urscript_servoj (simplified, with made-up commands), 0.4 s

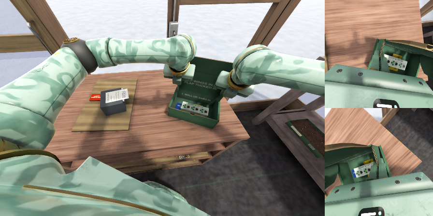R joints 108 28 -98 104 95 -94 114, 577 -96 170, 47 -2 -88, -10 -99 -3, 2. L joints 98 29 -85 105 95 -109 118, 573 106 173, 47 5 -88, 13 -99 2, 2. Torso joints 255. Base. Camera 171 27 501, 56 22 -80, 37 -93 0
right: servoj([1.8844, 0.4850, -1.7122, 1.8138, 1.6569, -1.6473, 1.9983])
right: rq_move(249)
left: servoj([1.7042, 0.5099, -1.4820, 1.8387, 1.6552, -1.8985, 2.0521])
left: rq_move(249)
set_torso([0.255])
set_base([0.000, 0.000, 0.0000])

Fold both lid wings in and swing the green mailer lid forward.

right: servoj([1.8542, 0.4782, -1.8145, 2.0200, 1.3551, -1.7119, 2.3960])
right: rq_move(254)
left: servoj([1.6555, 0.5134, -1.5930, 2.0444, 1.3574, -1.9552, 2.4021])
left: rq_move(254)
set_base([0.000, 0.000, -0.0001])
